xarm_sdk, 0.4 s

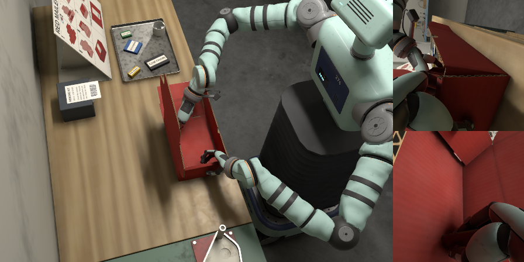R 572 -98 15, 25 -18 -95, 63 78 2, 0, tips 9 37 102, 17 46 104, 4 48 103. L 532 110 44, 57 -8 -82, 4 100 -6, 25, tips 13 -29 103, 17 -67 105, 3 -67 105. Base. Camera 798 652 1216, -20 -50 -85, -96 28 6
right.set_servo_cartesian([572.1, -98.2, 15.2, 178.7, 17.8, 140.8])
right.set_gripper_position(0)
right.move_thumb(8.6, 37.4, 101.9)
right.move_index(16.6, 45.9, 103.8)
right.move_middle(3.9, 47.8, 102.6)
left.set_servo_cartesian([531.7, 109.9, 43.7, -175.5, 35.0, -179.8])
left.set_gripper_position(263)
left.move_thumb(13.1, -29.1, 102.6)
left.move_index(17.2, -66.6, 105.3)
left.move_middle(3.2, -66.6, 104.5)
base.move(0.0, 0.0, 0.0)

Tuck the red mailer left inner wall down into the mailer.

right.set_servo_cartesian([572.7, -99.1, 1.9, 179.6, 17.3, 141.3])
right.move_thumb(15.1, 56.4, 92.4)
right.move_index(16.6, 32.4, 97.8)
right.move_middle(3.9, 46.3, 102.0)
left.set_servo_cartesian([532.7, 109.6, 42.3, -175.5, 34.9, -179.8])
left.set_gripper_position(43)
left.move_thumb(15.9, -47.5, 96.2)
left.move_index(17.2, -52.4, 102.8)
left.move_middle(3.3, -61.4, 103.5)
base.move(-0.1, 0.1, 0.0)
